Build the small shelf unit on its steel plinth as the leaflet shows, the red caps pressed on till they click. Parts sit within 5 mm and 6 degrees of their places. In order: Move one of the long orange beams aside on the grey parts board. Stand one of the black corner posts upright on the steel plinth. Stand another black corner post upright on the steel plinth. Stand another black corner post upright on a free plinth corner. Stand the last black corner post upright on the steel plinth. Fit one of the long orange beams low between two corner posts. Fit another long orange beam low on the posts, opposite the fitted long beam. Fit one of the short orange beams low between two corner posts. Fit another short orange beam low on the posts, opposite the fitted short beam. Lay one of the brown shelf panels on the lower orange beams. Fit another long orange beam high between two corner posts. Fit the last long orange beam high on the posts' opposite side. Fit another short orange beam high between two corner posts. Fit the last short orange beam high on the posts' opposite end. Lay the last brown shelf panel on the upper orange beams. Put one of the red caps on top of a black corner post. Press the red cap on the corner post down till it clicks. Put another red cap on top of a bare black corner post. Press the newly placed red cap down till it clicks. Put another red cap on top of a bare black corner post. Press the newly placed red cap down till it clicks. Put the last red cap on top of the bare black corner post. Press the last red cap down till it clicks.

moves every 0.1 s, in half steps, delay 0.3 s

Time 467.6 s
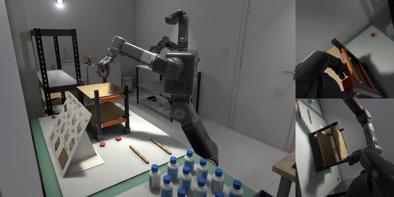C518 R513546677447584487476470408096t515488623i523606624m507606625r490540566l479539559e604550692 L424566606500600500584500554030t515476625i524431626m506431626r490459561l479459555e463513542

Lr500500502
Lt501500500
L501490497i500501500r500500502l500500501
L501478497
L501466497
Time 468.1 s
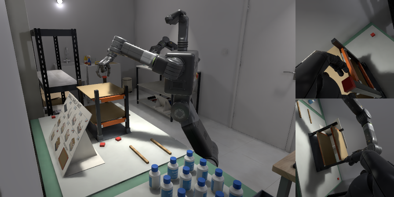C518 R512546677447584487476470408096t515488623i523606624m507606625r490540566l479539559e604550692 L424567606500600500584500554045t515483624i524423625m507423625r490460564l479461559e463513542

L501464497
L501454497
L501440497
L502444496
